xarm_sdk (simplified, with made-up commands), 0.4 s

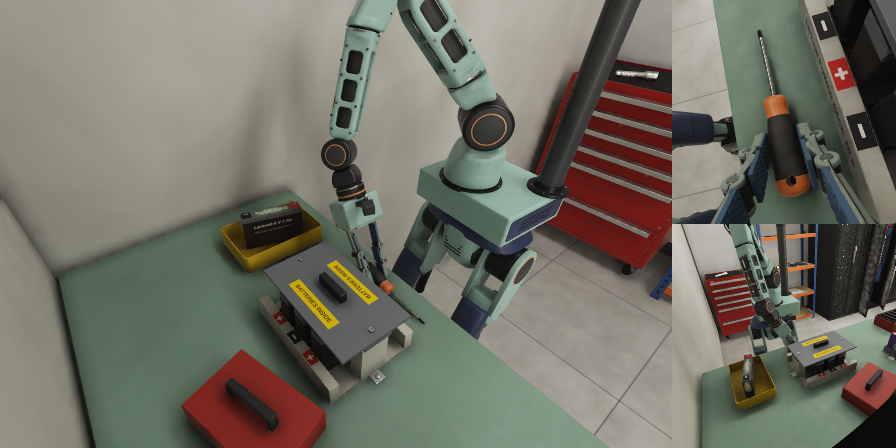R 335 20 30, -3 47 -88, 100 6 0, 31. Base. Camera 747 485 636, -44 -66 -61, -83 55 0
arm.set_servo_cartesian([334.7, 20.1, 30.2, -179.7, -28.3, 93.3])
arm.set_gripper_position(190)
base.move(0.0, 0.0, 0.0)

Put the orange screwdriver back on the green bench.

arm.set_servo_cartesian([334.6, 20.3, 30.7, -179.7, -28.3, 93.3])
arm.set_gripper_position(340)
base.move(-0.1, 0.0, 0.0)
